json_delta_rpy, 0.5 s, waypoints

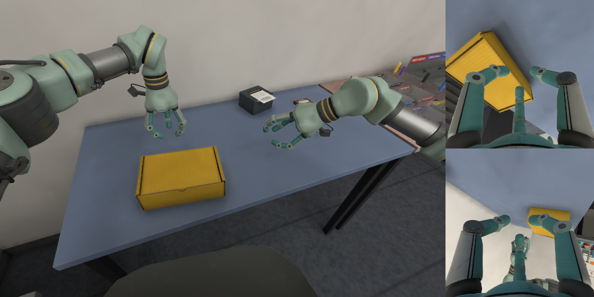R 545 -261 139, 43 58 -69, -77 64 6, 37, tips 0 -27 146, 23 13 146, -23 13 146. L 621 49 139, 0 -1 -100, 100 -2 0, 41, tips 0 28 146, 25 -14 147, -25 -14 146. Base. Camera 107 -19 524, 71 -14 -69, -19 -98 0

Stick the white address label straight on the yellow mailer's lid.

{"right": {"position": {"x": 31.8, "y": -130.3, "z": 2.5}, "rotation": {"roll": 14.6, "pitch": -17.7, "yaw": 6.6}, "grip": 0.28, "thumb": {"thumb_x": 0.0, "thumb_y": -1.1, "thumb_z": 1.1}, "index": {"index_x": 1.2, "index_y": 0.9, "index_z": 0.4}, "middle": {"middle_x": -1.6, "middle_y": 0.8, "middle_z": 0.4}}, "left": {"position": {"x": 0.4, "y": 0.1, "z": -0.4}, "rotation": {"roll": -0.1, "pitch": 0.0, "yaw": 0.0}, "thumb": {"thumb_x": 0.0, "thumb_y": 0.3, "thumb_z": 0.1}, "index": {"index_x": 0.4, "index_y": -0.1, "index_z": 0.1}, "middle": {"middle_x": 0.1, "middle_y": -0.3, "middle_z": -0.4}}, "base": {"forward": 0.1, "left": -0.1, "turn_left": 0.0}}
